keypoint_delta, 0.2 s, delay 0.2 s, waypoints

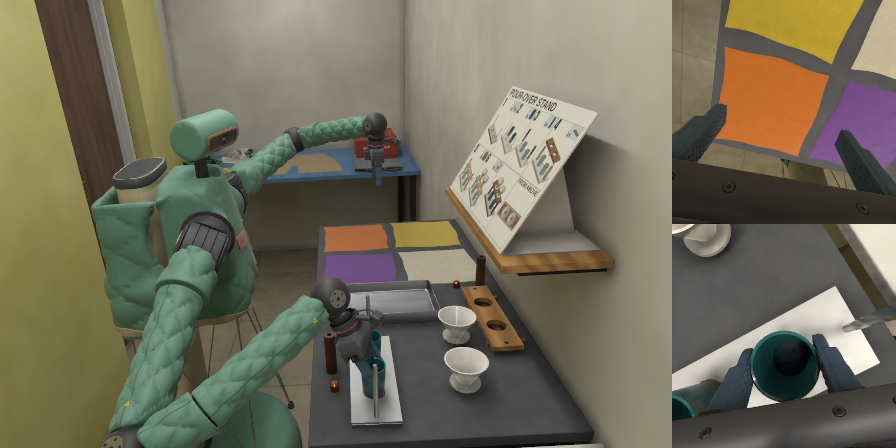R 51 730 897, 45 88 -13, -28 0 -96, 56. L 128 551 1813, 0 100 0, 6 0 -100, 110. Base. Camera 1626, -2 38 93, 100 6 0

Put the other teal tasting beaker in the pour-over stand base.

R500504500499499495502499504 L500500500 B500500500
